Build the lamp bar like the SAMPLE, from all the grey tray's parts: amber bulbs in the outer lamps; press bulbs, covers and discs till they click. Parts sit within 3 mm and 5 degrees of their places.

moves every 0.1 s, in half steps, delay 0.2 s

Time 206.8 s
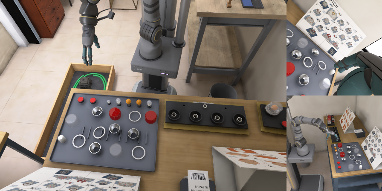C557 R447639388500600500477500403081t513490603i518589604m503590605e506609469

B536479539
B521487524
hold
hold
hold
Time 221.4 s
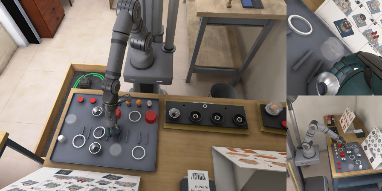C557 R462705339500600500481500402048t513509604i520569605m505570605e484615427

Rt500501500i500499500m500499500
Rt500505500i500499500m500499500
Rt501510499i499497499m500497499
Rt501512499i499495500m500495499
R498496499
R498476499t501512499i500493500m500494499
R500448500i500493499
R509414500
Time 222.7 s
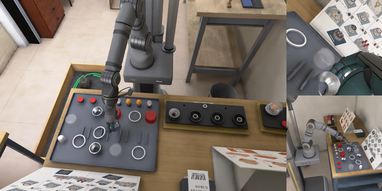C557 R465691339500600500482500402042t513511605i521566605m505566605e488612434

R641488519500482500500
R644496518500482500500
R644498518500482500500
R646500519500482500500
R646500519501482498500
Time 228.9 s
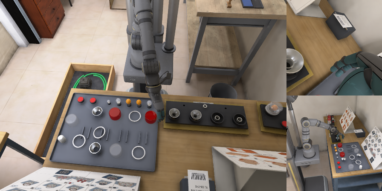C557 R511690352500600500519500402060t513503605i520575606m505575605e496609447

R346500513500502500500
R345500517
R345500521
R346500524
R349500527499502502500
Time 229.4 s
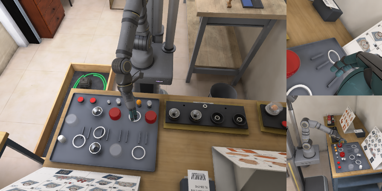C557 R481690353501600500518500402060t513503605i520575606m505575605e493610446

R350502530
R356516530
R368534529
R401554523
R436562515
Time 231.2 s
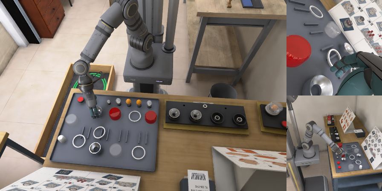C557 R439700362500600500516500401060t513503605i520575606m505575605e480614434

hold
R498508499
R498518499t500501500i500499500m500497500
R499528502t500503500i500497500m500495500
R500532500500502500500m500495500
R500524500t500503500i500497500m500495500
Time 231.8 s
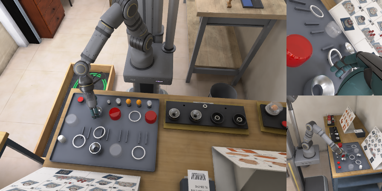C557 R440702362500600500516500401058t513503605i520575606m505574605e480614434

Rt500503500i500497500m500495500
Rt500503500m500495500
Rt500503500i500497500m500495500
Rt500503500i500496500m500495500
Rt500499500i500496500m500499500
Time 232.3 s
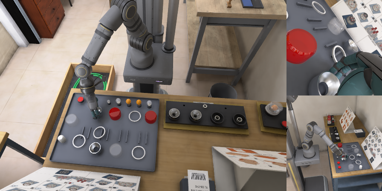C557 R440706362500600500515500401048t513508605i520570606m505566605e479614432

Ri500495500
Ri500494500
R498496499t500499500i500494500
R498474499t500502500i499498500m500498500
R501446498t500508500i499498499m500496499
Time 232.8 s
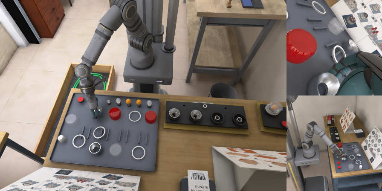C557 R440706362500600500515500401046t513506605i521564606m505565605e479614432

R509410495t501513499i499496499m500495499
R524388491500498500500
R556396479t501512499i500493499m500494499
R588418468501496498500
R615450456501494498500
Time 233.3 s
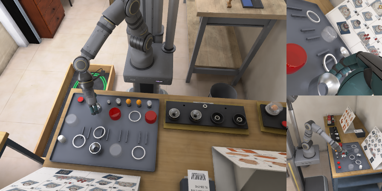C557 R441693361500600500516500401043t513508605i520564606m505564605e482612436

R631476450i499493499
R640490450500494500500
R644498454500494500500
R646500461500494500500
R647500467500494500500
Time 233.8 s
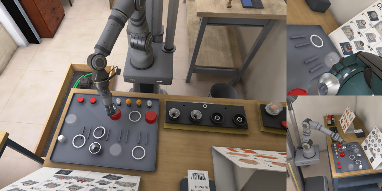C557 R463684353500600500519500402043t513508605i520563606m505563605e489610443

R649500474500494500500
R649500478500494500500
R648498485498494499500
R647498491498494499500
R649498496499494497500
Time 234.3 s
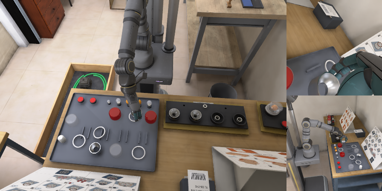C557 R492685347500600500523500403043t513508605i520563606m505563605e493610444

R650500499501494498500
R651500501501494498500
R650500503500494500500
R650500503500494500500
R650498505498494499500
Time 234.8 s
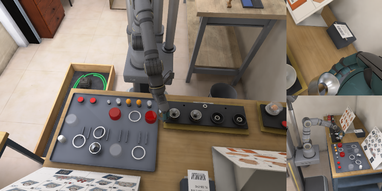C557 R521684346500600500527500404043t513508605i520563606m505563605e496610443

R650500505
R650498505499494497500
R650500505
R650500505501494498500
R647500506
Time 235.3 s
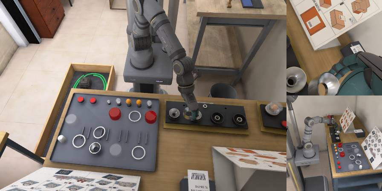C557 R550684347500600500530500405042t513508605i520563606m505563605e500612436

R641502505500494500500
R621506505
R595510504498496499500
R561508502
hold
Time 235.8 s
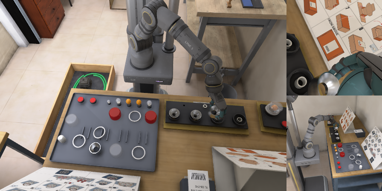C557 R577685348500600501534501406042t513508605i520563606m505563605e510617426

hold
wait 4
R496498500
R494498499
hold
hold
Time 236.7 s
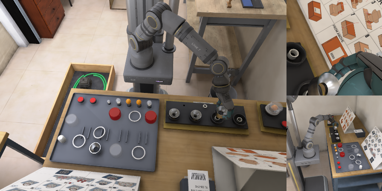C557 R583686349500600500534500406042t513508605i520563606m505563605e514620424

hold
hold
R498516499
R498534499
R498548499
R498550499
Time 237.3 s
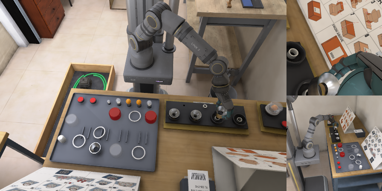C557 R582686348500600500534500406042t513508605i520563606m505563605e514619424

R498544499
R498538499
R498532499
R498528499
R499520502
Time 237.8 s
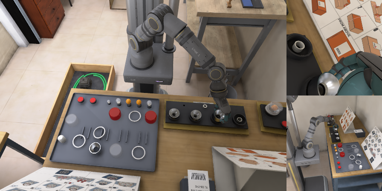C557 R582695348500600500534500406042t513508605i520563606m505563605e516621422

hold
hold
R498500499t500510499i499495499
Rt500511499i499494499
Rt500512499
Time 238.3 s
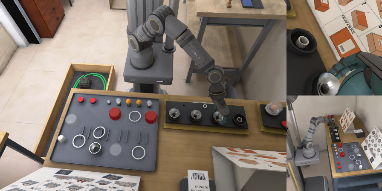C557 R582699349500600500534500406042t513508605i520563606m505563605e517622421

hold
hold
Rt500506500i500497500m500497499
Rt501500500i500499500m500499500
Rt500499500i500501500m500501500
Rt500499500i500502500m500502500
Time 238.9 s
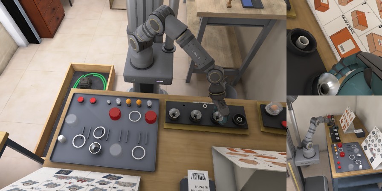C557 R582699348500600500534500406043t512508605i520563606m505563605e517622421

Rt500498500i500503500m500503500
Rt500498500i500503500m500504500
Rt500496500i500508500m500510500
Rt500498500m500511500
Rt500501500m500507500
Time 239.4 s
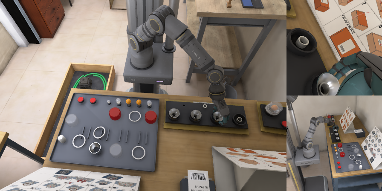C557 R582699348500600500534500406048t513505605i520566606m505565605e517622421

Rt500503500m500501500
Rm500498500
hold
hold
R492474498t500501500
R479452497t500498500i500503500m500503500
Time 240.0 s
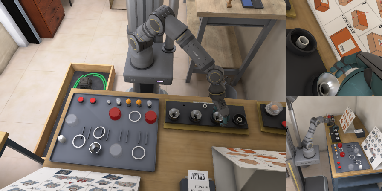C557 R582699348500600500534500406055t513505605i520573606m505573605e517622421

R442442493
R402452488
R369468484
R353484480
R346494480
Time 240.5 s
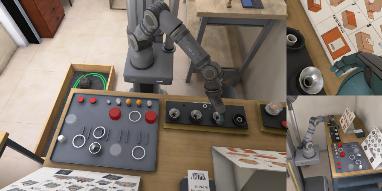C557 R574691347500600500534499406059t513504605i520575606m506576605e512619424

R345498479
R345498479
R344498476
R344500474
R346500471
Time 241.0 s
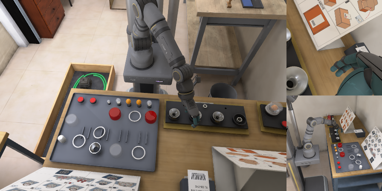C557 R545690344501600500534500406060t513504605i520575606m506576605e500613431

R345500468
R346500466502502501500
R347498465
R348498461
R349498459
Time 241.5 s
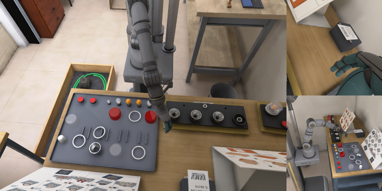C557 R516690338500600500534500406060t513504605i520575606m506576605e492612433

R348500456
R348500456
R349500455
R349500455
R350500453
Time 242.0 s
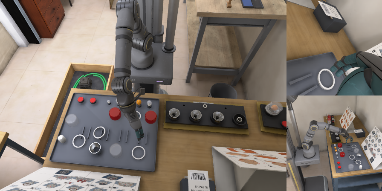C557 R487690330500600501533501406060t513504605i520575606m506576605e483615427

R350500453e428554456
R352504454
R357518456
R368536461
R402554470
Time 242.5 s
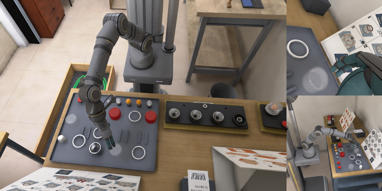C557 R459690321500600501534501406060t513504605i520575606m506576605e470624418

R436560481
R469548490
hold
hold
hold
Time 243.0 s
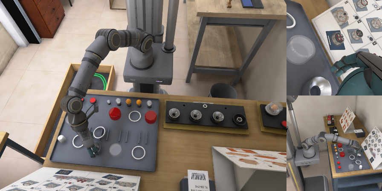C557 R443699316500600501533501406060t513504605i520575606m506576605e461637411

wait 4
R502500501
hold
hold
hold
R502508501498502499500
R502516501t500503500i500499500m500497500
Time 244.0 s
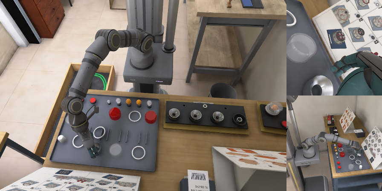C557 R443700316500600501533501406060t513504605i520575606m506576605e461638410

R502526501t500505500i500497500m500495500
R500530500m500495500
R500524500t500504500i500497500m500495500
Rt500504500i500497500m500495500
R500506500t500504500i500497500m500495500
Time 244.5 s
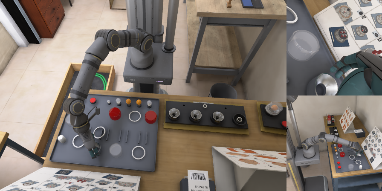C557 R443704316500600500533500405052t513508605i520573606m505571605e460638410

Rt500504500i500496500m500495500
Rt500499500i500496500m499500500
Ri500496500m500501500
Ri500495500
Ri500494500
R500496500t500504500i499499500m500498500
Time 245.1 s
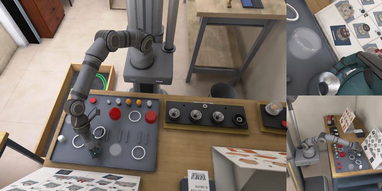C557 R443705316500600500533500405046t513509605i520567606m505568605e460638410

R500472500t500510499i499498499m500496499
R502442501t501514499i499497499m500494499
R512404503t501511499i500495499
R531384505t501511499i500493499m500494499
R568394514500498500500
